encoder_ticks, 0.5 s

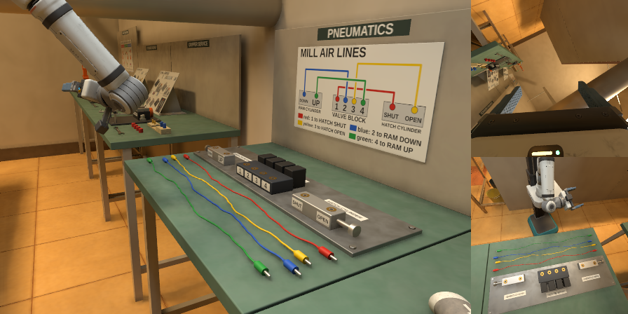R joints 19 21 121 70 100 57, 457 83 260, -7 100 -7, -93 -4 37, 110. Torso joints 464. Camera 101 -917 362, 65 71 -27, 74 -67 1
2261,2285,3427,2839,3190,2700,110,464

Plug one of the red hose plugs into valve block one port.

2261,2281,3426,2840,3192,2705,110,412
